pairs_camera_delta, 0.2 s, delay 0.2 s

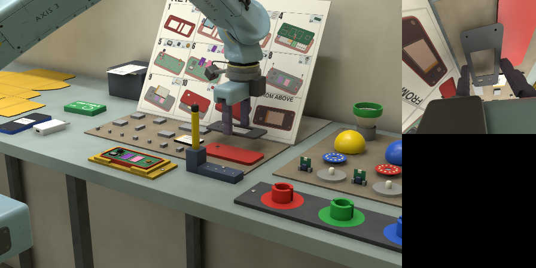R 85 -27 1191, 2 94 34, -58 29 -76, 52. Base. Camera 421, -2 -94 -34

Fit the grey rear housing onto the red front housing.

position x=-86 y=+1 z=-27 rotation rx=-0.1 ry=-0.1 rz=+0.2 grip=-2
